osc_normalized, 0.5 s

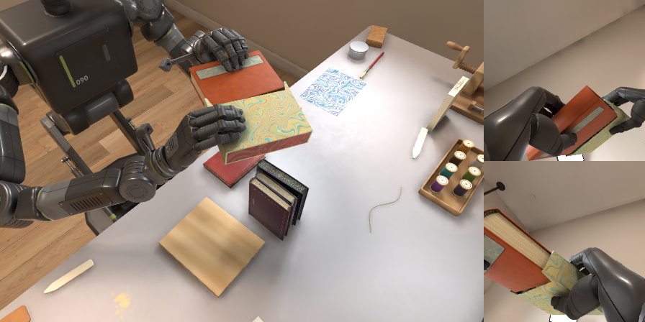R 630 27 1156, 50 86 -3, 13 -4 99, 33, tips 16 20 124, 21 67 126, 5 68 125, -12 68 122, -27 69 109. L 528 116 1167, 95 -27 -13, -11 10 -99, 27, tips 16 -23 125, 21 -66 126, 5 -65 125, -12 -63 122, -28 -61 109. Camera 936 -276 1608, -42 44 -80, 73 69 0

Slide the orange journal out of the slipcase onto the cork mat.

[0.001, -0.211, 0.107, 0.000, 0.000, 0.000, 0.63, 0.000, 0.000, 0.000, -0.002, -0.008, -0.003, 0.000, 0.000, 0.000, -0.001, -0.007, -0.005, 0.006, -0.009, 0.002, -0.207, 0.378, -0.063, 0.034, 0.102, 0.052, 0.74, 0.000, 0.000, 0.000, 0.000, 0.000, 0.000, 0.000, 0.000, 0.000, 0.000, 0.000, 0.000, 0.000, 0.000, 0.000]
